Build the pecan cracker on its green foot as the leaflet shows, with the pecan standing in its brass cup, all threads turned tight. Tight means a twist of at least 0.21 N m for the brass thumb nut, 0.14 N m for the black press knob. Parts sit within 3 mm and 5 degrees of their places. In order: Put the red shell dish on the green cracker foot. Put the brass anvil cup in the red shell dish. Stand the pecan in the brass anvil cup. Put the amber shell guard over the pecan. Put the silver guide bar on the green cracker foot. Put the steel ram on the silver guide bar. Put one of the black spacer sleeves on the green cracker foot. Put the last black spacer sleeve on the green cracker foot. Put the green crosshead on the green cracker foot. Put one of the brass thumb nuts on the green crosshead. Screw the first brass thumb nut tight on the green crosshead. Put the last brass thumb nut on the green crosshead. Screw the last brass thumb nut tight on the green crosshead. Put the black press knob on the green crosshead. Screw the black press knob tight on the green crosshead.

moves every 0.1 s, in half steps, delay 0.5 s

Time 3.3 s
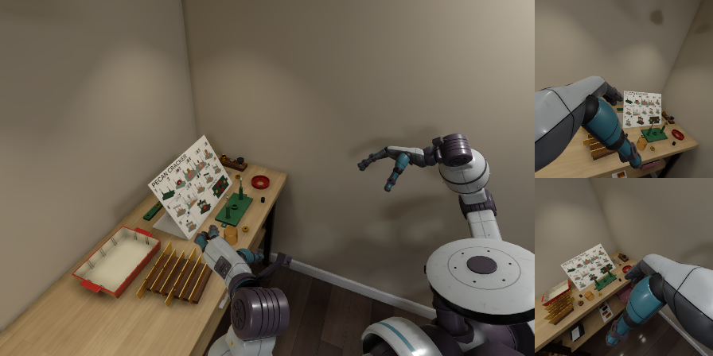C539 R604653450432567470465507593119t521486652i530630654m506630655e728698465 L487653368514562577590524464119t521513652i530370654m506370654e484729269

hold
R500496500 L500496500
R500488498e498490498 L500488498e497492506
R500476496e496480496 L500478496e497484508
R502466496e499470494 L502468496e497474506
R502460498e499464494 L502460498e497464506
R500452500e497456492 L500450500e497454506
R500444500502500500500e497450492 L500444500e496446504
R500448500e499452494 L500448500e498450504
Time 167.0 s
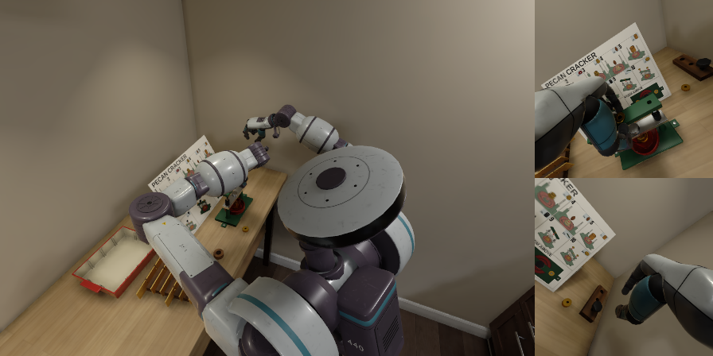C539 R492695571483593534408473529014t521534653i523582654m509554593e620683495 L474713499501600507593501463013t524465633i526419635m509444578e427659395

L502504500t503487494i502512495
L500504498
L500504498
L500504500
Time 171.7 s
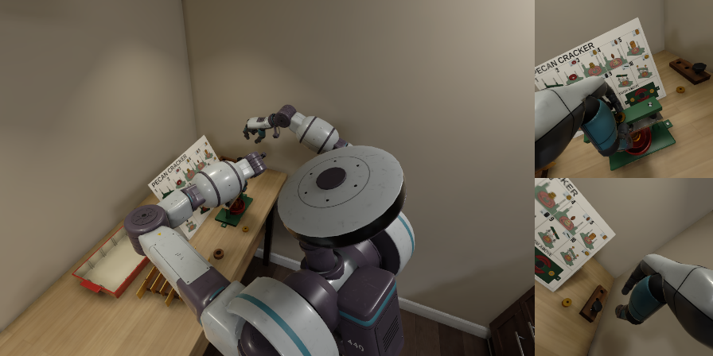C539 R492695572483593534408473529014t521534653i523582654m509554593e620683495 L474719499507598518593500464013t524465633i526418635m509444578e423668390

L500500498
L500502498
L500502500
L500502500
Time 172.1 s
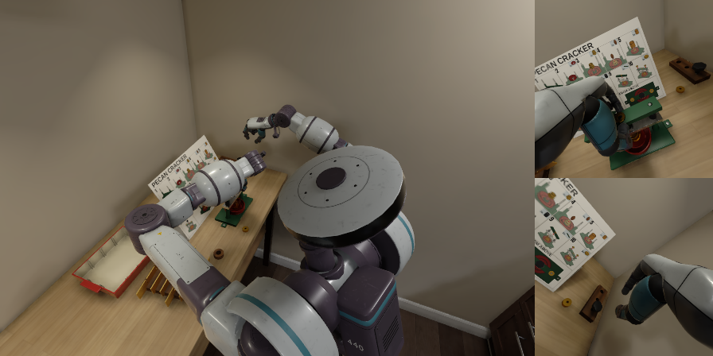C539 R492695572483593534408473529014t521534653i523582654m509554593e620683495 L474719500508598516593499464013t524465633i526418636m509444578e423667391

L500504500
L500506498
L502508500
L500496500
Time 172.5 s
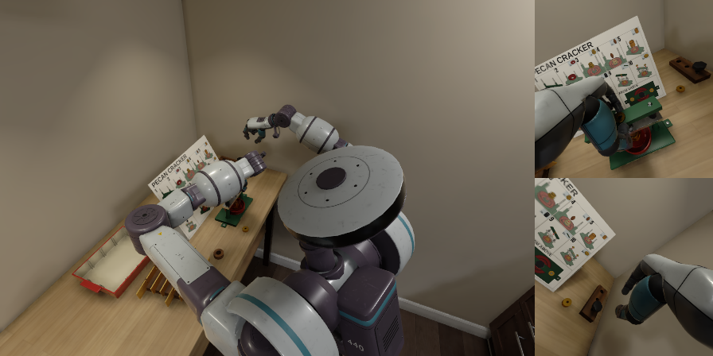C539 R492695572483593534408473529014t521534653i523582654m509554593e620683495 L474720499508598516593499464013t524465633i526418636m509444578e423668391

L500496500
hold
hold
hold
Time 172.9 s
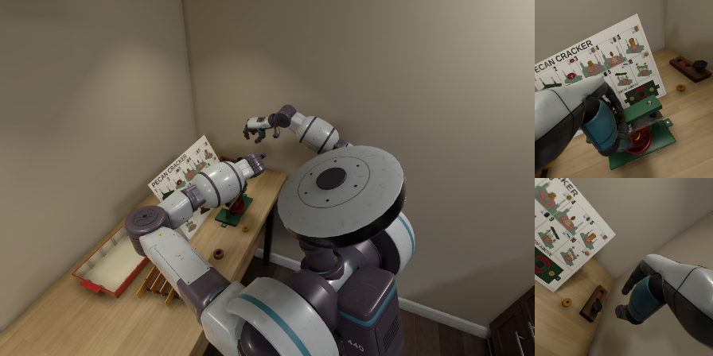C539 R492695571483593534408473529014t521534653i523582654m509554593e620683495 L474721499508598516593499464013t524465633i526418635m509444578e423669390

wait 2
L502496500498500502500
L502492500496500502500
L502490500494500501500
L502488500492500503500
hold
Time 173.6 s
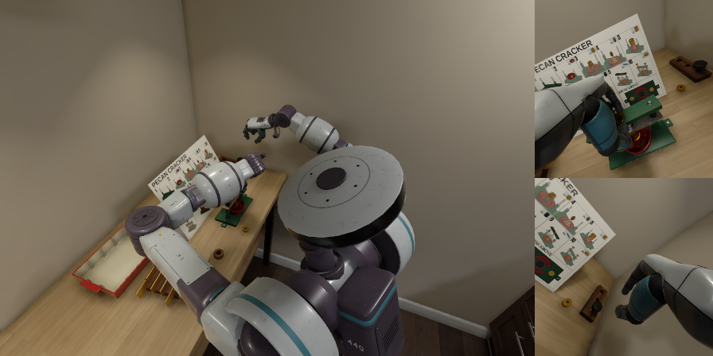C539 R492695572483593534408473529014t521534653i523582654m509554593e620683495 L474721499508598516593499464013t524465633i526418635m509444578e423669390

L500492500
hold
hold
hold
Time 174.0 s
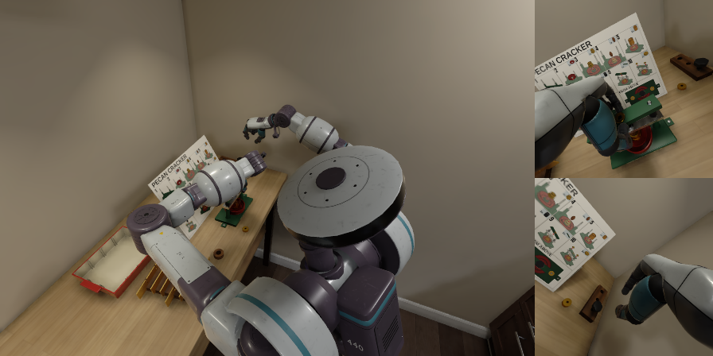C539 R492695572483593534408473529014t521534653i523582654m509554593e620683495 L474720499507599513593498464013t524465633i526418636m509444578e424668391

L500494498
hold
hold
hold
L502496498
L502496500
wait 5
L500496498
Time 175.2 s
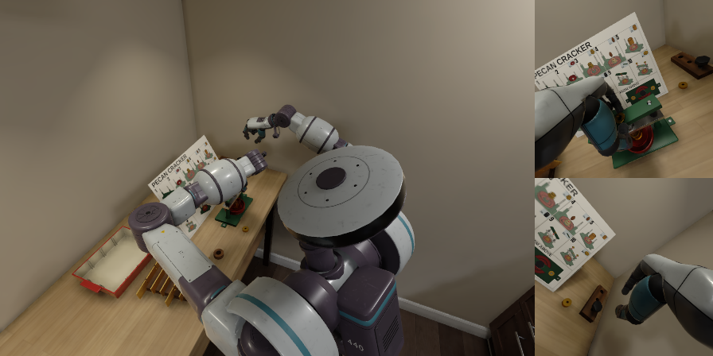C539 R492695572483593534408473529014t521534653i523582654m509554593e620683495 L474720499506599511593499464013t524465633i526418636m509444578e425667393

hold
L498498498
hold
L498500498
L500502498
L500506498
L500508500
L500496500
L498496498
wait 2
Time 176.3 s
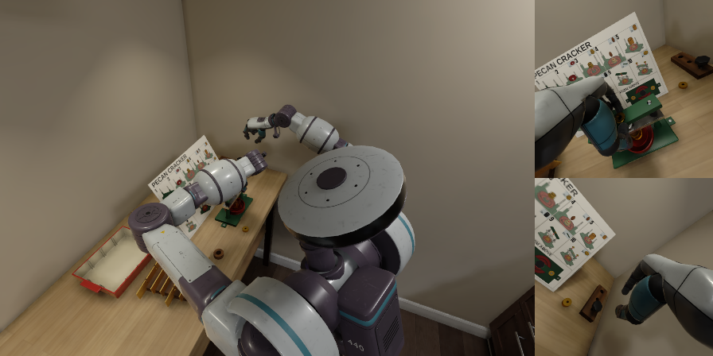C539 R492695572483593534408473529014t521534653i523582654m509554593e620683495 L474720499506599511593499464013t524465633i526418636m509444578e425668392

hold
hold
hold
L498498500500498500500
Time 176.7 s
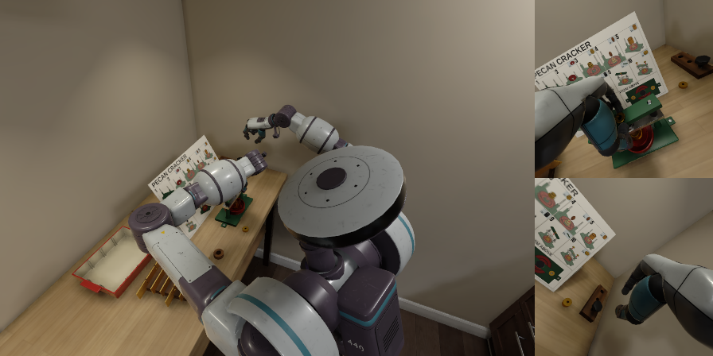C539 R492695572483593534408473529014t521534653i523582654m509554593e620683495 L474720499506599511593499464013t524465633i526418635m509444578e425668392

L498500500
L496500500500498500500t502487495i502512494
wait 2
L498500500
hold
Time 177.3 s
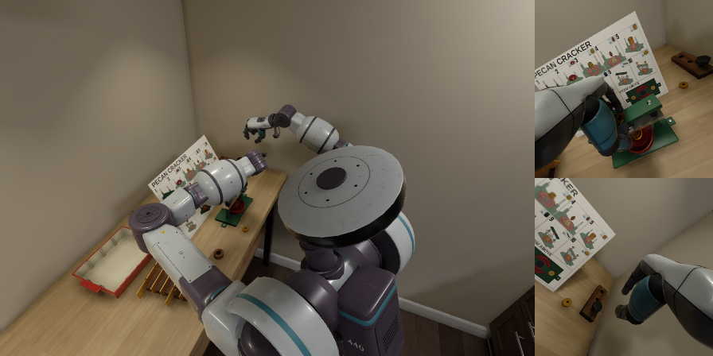C539 R492695572483593534408473529014t521534653i523582654m509554593e620683495 L474720499506599511593499465013t524465633i526418635m509444578e425668392

hold
hold
L500502500
L500504498
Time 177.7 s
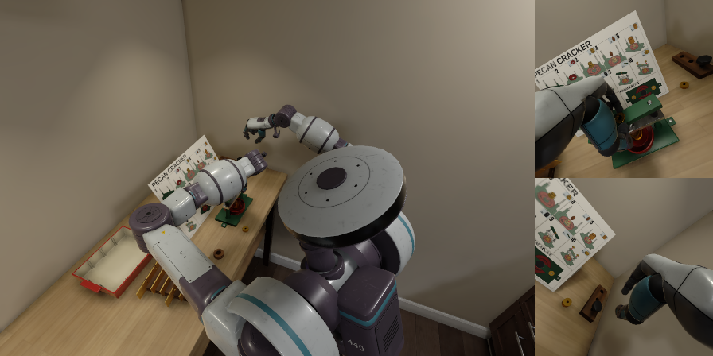C539 R492695572483593534408473529014t521534653i523582654m509554593e620683495 L474721499505599511594499465013t524465633i526418635m509444578e425668393

L500506498
L500502500
hold
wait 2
L500500500t502489495i502511495
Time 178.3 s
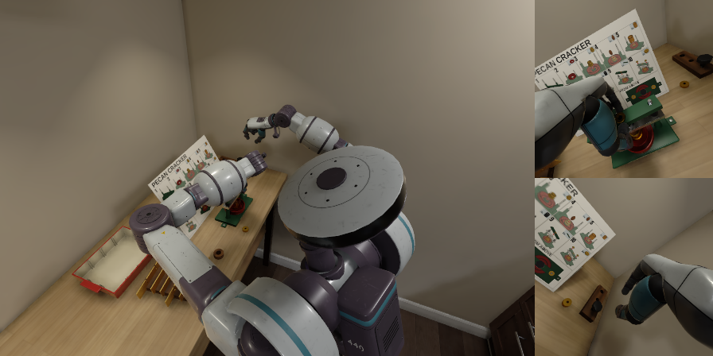C539 R492695572483593534408473529014t521534653i523582654m509554593e620683495 L474722499505599511594499465013t524465633i526418635m509444578e425669393

Lt501495498i501505498
Lt500501500i500500501
Li500499500
Lt500501500
Li500499499
Lt500502500i500498500
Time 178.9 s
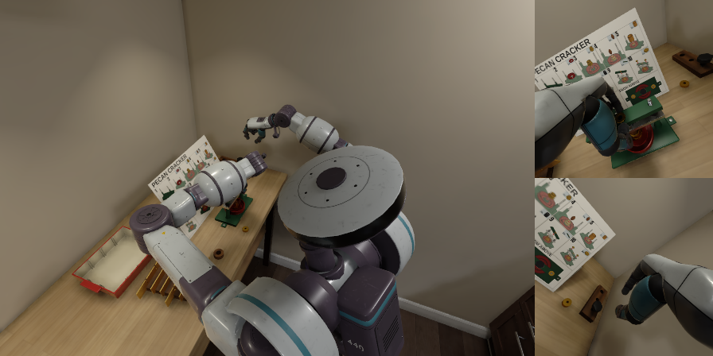C539 R492695572483593534408473529014t521534653i523582654m509554593e620683495 L474722499505599511594499465013t524465633i526418635m509444578e425669393

Lt500506502i499494500m500501502
Lt500507502m500501507
Lt500503500i499497500m500502509
Lt500500498m500501509
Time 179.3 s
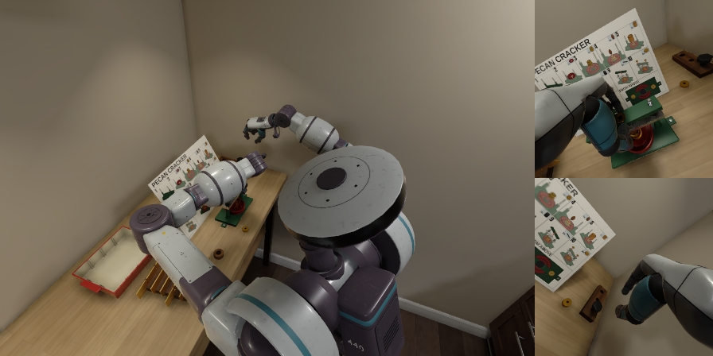C539 R492695572483593534408473529014t521534653i523582654m509554593e620683495 L474722499505599511594499465016t524467633i526417636m509444578e425669393

Lm500500507
Lm500499505
Lm500499503
hold
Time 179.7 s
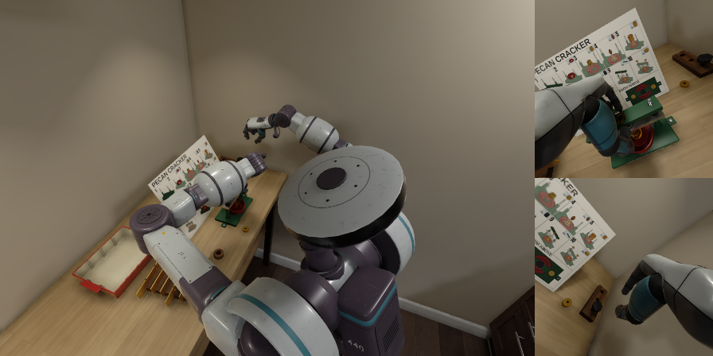C539 R492695571483593534408473529014t521534653i523582654m509554593e620683495 L474722499505599511594499465024t524473635i525411636m509446583e425669392

Rt500498500i500502500 Lm500500501
R494514497498500500500t500495500i499505500 L500486500
R485534493494502497500t500494500i499506500 L500464500
R475558488490504495500 L487450489e487470491
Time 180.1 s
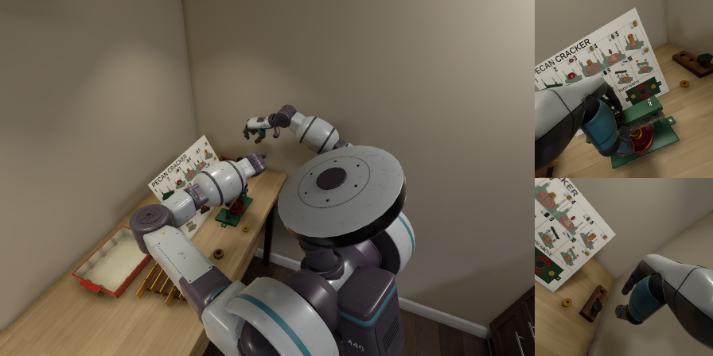C539 R492695572483593534408473529014t521534653i523582654m509554593e620683495 L474722499505599511594499465023t524472633i525411636m509446591e425669392

R467572485486506495500 L468446475e470466473
R463582483484506495500 L459456466500508504500e460472460
R462584480484506495500 L461474464501520508500e458476454
R462588480481506492500 L456486460503526512500e451480441
R463584485479506490500 L446484453503526512500e443480426
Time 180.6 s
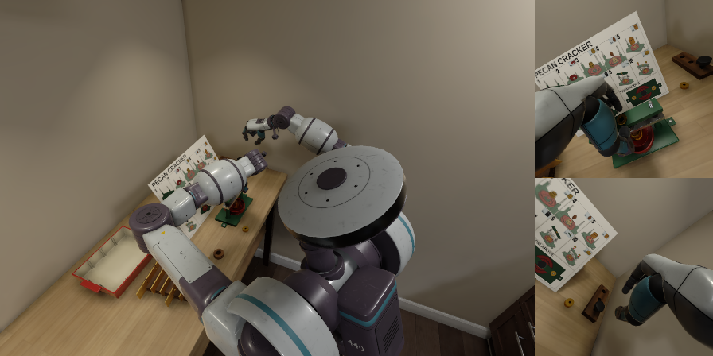C539 R490699571484593532408474530020t521530653i522586654m509554593e619684495 L474719499505599511594499465023t524472633i525411636m509446593e425668393

R463582485477504488500 L435484444503526512500e438482412
R465574485479504490500 L428482437503528512500e437482398
R473556487485504493500 L424480433503528512500e440480390
R483540490491504493500 L424482431503528512500e445484382
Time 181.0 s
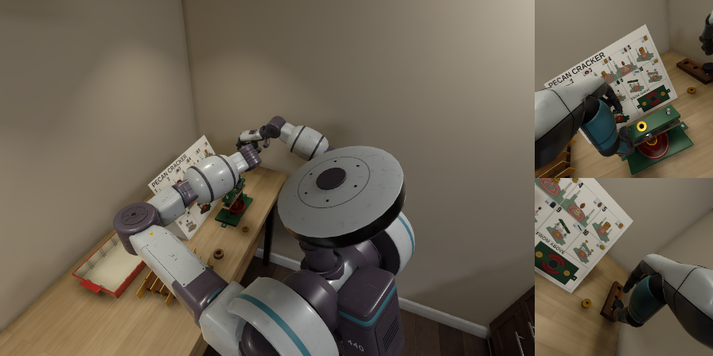C539 R483716567489597521409482536022t521528653i522588654m509554593e612691495 L467710493503599512591502459023t524472633i525411636m509446593e418661385

R492520495494502497500 L426482433503528512500e451488379
L426478435503528512500e457486374
L426482433503528512500e466492372
L426480433503528512500e472492367
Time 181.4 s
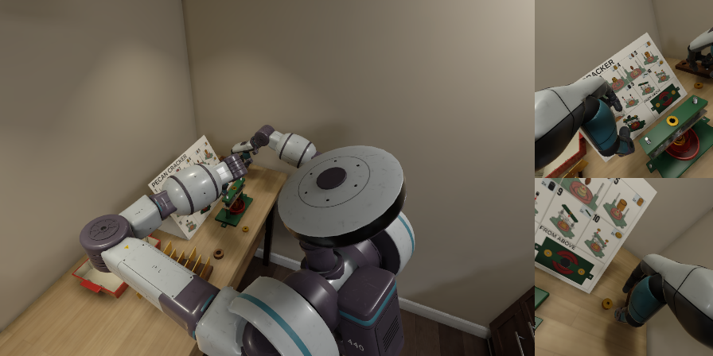C539 R476732563496600507409494541023t521528653i522588654m509554593e599697496 L455707483496599514582512443023t524472633i525411636m509446593e405657366

L426484433503528512500e482494370
L424482435503528512500e490492371
L433484442503526510500e497496383
L446486453503520508500e501498404
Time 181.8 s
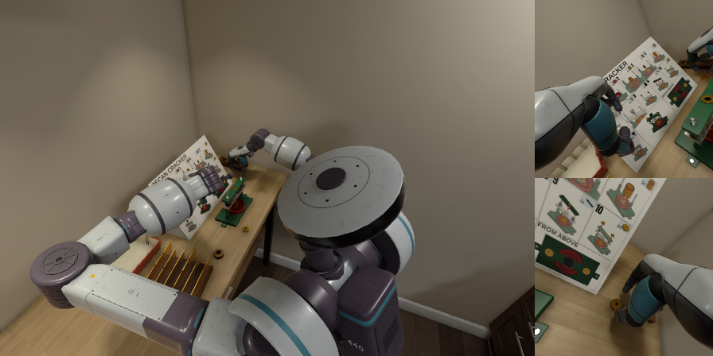C539 R473740561499600499410500543023t521528653i522588654m509554593e595699496 L436702467488598519564522426023t524472633i525411636m509446593e394654340

L465492471501514506500e503498442
L481496486e501500468
R500502502 L490500495500502500500e501498486
hold
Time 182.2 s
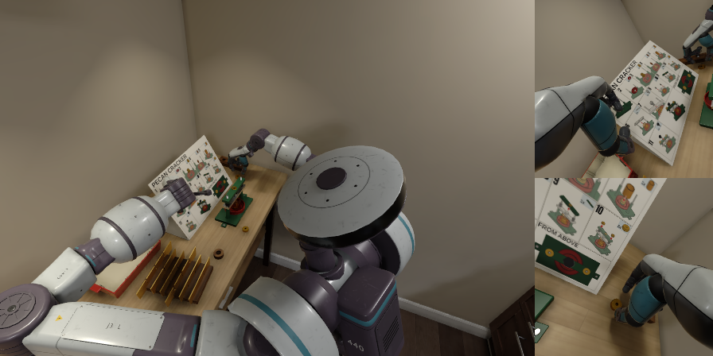C539 R473739561499600500410500543023t521528653i522588654m509554593e595699496 L419698452482595524544529415023t524472633i525411636m509446593e389652312

L500500500
hold
hold
R500514500
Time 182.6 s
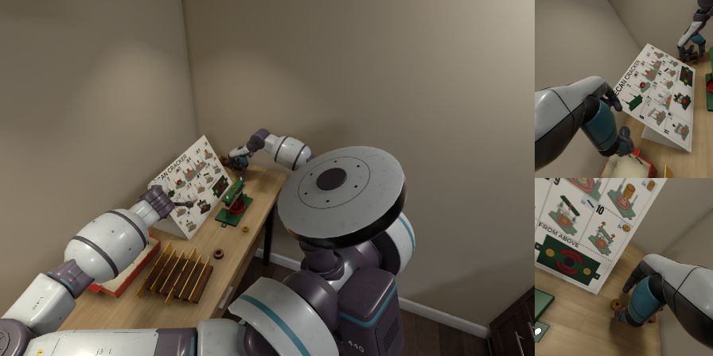C539 R473740561499600500410500543023t521528653i522588654m509554593e595699496 L411696445480594527532533411023t524472633i525411636m509446593e390651298

R500532500500500498500
R500542500
R500538502
R500526500
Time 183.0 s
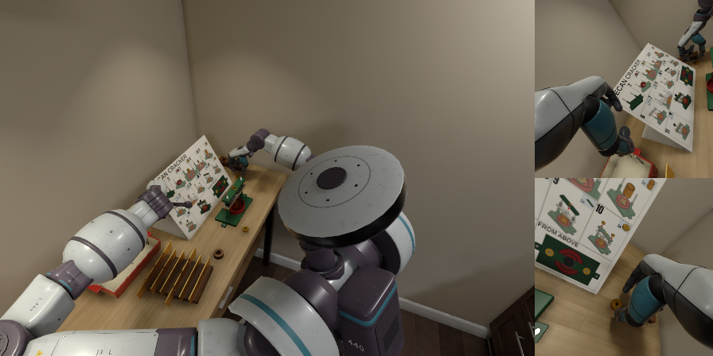C539 R473740561499600499410500543023t521528653i522588654m509554593e595699496 L410696445481594527532533411023t524472633i525411636m509446593e390651297

R500512500
R500502500
Rt500501500
Rt500505500i500497500
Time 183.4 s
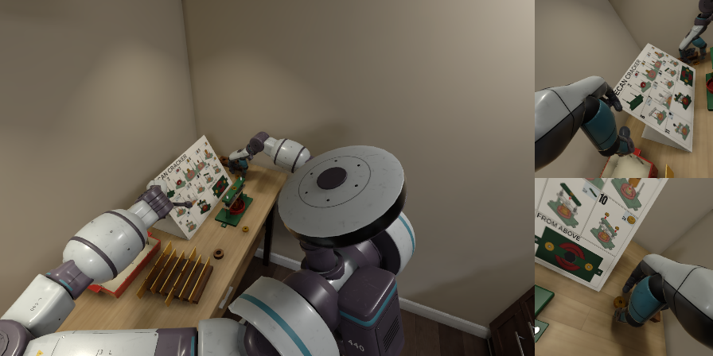C539 R473745561500600499410500543023t521528653i522588654m509554593e595701495 L410696445481594527532533411023t524472633i525411636m509446593e390651297

Rt500508500i501494500
Rt500511500i501490500
Rt500504500i501489500
Rt500503500i500496500
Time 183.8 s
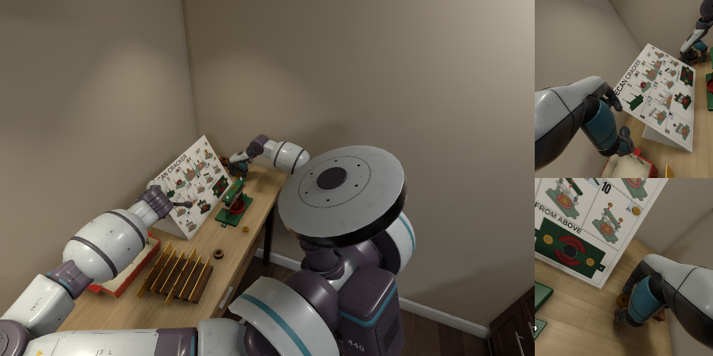C539 R473748561500600500410500543022t521528653i522588654m509554593e595702494 L410695445481594527532533411023t524472633i525411636m509446593e390651297

Rt500502499m500500499
Rt501509498i501493498m500500496
Rt502514496i502488496
Ri502487496m500500496
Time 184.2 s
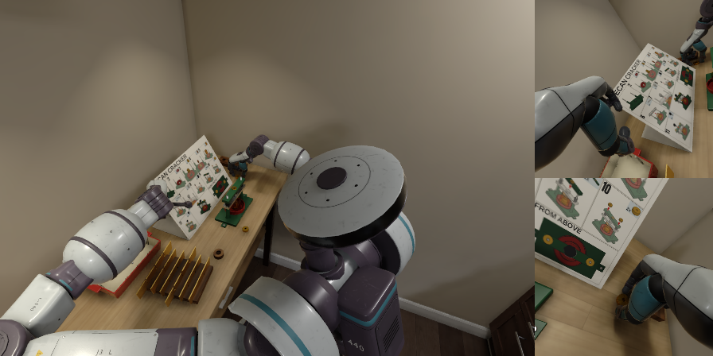C539 R473748561500600500410500543013t521535653i523584655m509554593e595702494 L410696445481594527532533411023t524472633i525411636m509446593e390651297

Rt501514496i502486496m500500496
Rm500500496
Rm500500496
Rm500500496
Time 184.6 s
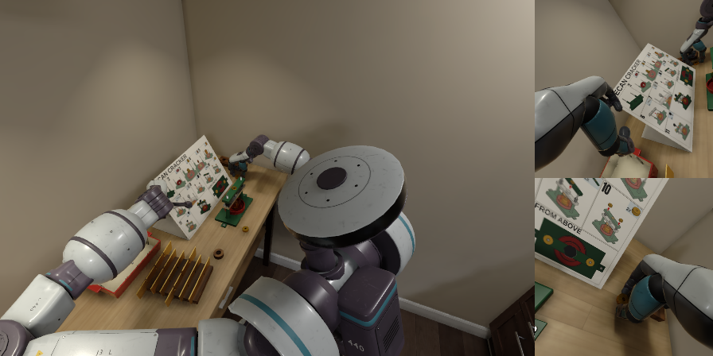C539 R473748561500600500410500543011t521537653i523582655m509554592e595702494 L410696445481594527532533411023t524472633i525411636m509446593e390651297

R500488500
R500468498t502513497m500500496
R503440490
R504418480
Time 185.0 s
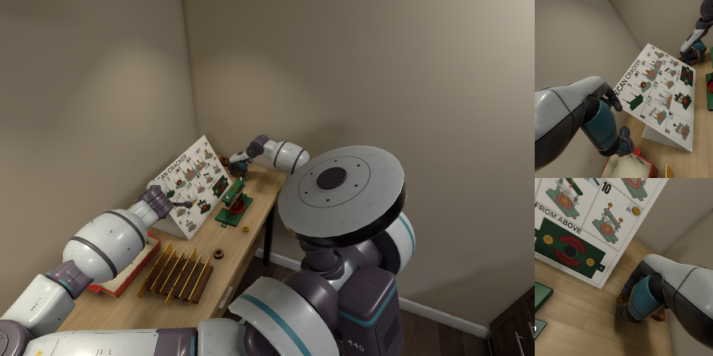C539 R473748561500600500410500543009t521538653i523581654m509554587e595702494 L410695445481594527532533411023t524472633i525411636m509446593e390651297

R505410466m500501498
R509414451500498500500e527468509
R512426437500490500500e533470507
R513434427498478500500
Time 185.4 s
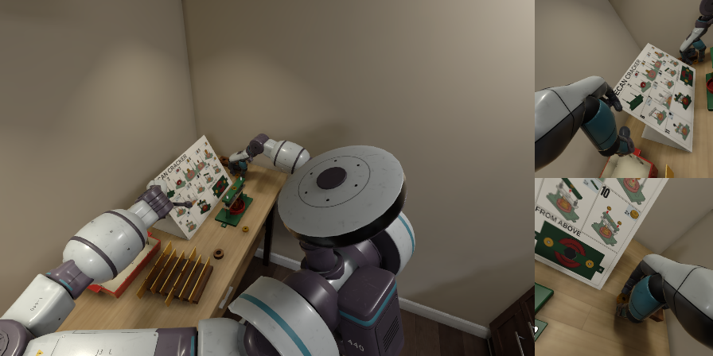C539 R473745561500600500410500543009t521538653i523581654m509554582e595701495 L410696445481594527532532411023t524472633i525411636m509446593e390651297

R513440421498474500500
R514446417498476500500
R514452417498478500500
R514454419496478500500
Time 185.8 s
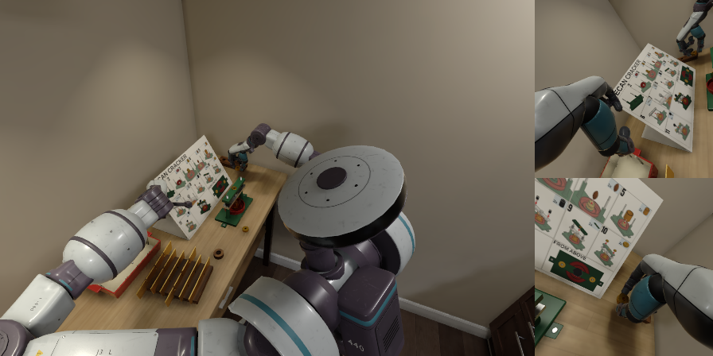C539 R474727554500600500410500543010t521538653i523581654m509555579e599695496 L410696445481594527532533411023t524472633i525411636m509446593e390651297

R513460427496480500500
R512470433498482500500
R509490449498488500500
R505508464
